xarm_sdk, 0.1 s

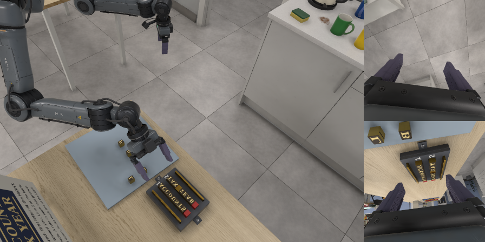R 397 -666 118, 33 -55 -76, 86 51 0, 94. L 545 18 75, 0 0 -100, 0 100 0, 94. Base. Camera 329 -1063 932, 19 56 -80, 97 -23 7
right.set_servo_cartesian([397.0, -665.6, 118.2, 179.9, 40.3, 120.8])
right.set_gripper_position(850)
left.set_servo_cartesian([545.3, 18.1, 74.8, -180.0, -0.1, -180.0])
left.set_gripper_position(850)
base.move(0.0, 0.0, 0.0)

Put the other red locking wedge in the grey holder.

right.set_servo_cartesian([372.1, -635.6, 116.3, 179.9, 40.0, 120.7])
right.set_gripper_position(849)
left.set_servo_cartesian([545.2, 18.0, 74.7, -180.0, 0.0, -180.0])
base.move(-0.1, 0.0, 0.0)
